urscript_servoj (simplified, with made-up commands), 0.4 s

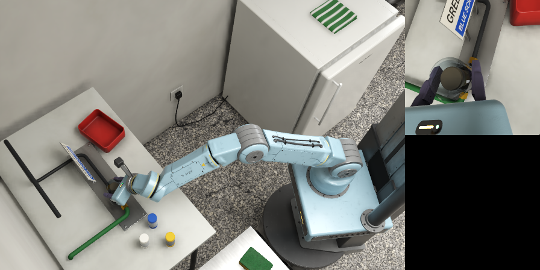R joints -1 57 12 62 117 -46 101, 844 -14 107, 66 -44 -61, -55 -83 0, 54. Torso joints 460. Base. Camera 707 643 1583, -11 -48 -87, -99 13 5
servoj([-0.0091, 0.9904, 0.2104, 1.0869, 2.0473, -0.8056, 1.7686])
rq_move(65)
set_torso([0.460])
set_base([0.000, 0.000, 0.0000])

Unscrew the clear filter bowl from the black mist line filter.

servoj([0.1868, 0.9704, 0.4040, 1.1725, 1.8837, -0.4119, 1.3033])
rq_move(98)
set_base([0.000, 0.000, 0.0001])
